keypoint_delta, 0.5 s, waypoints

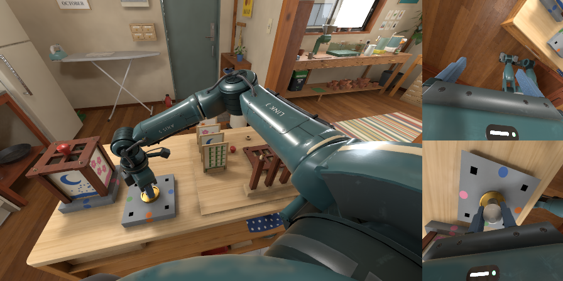R -210 462 296, 0 100 0, 67 0 -74, 34. L -500 185 -41, 0 100 0, 82 0 57, 110. Base. Head -35 40. Camera 527, 0 64 77, 100 0 0

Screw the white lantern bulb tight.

R500500501512500502488500497 L500499500 B500500500 E502500
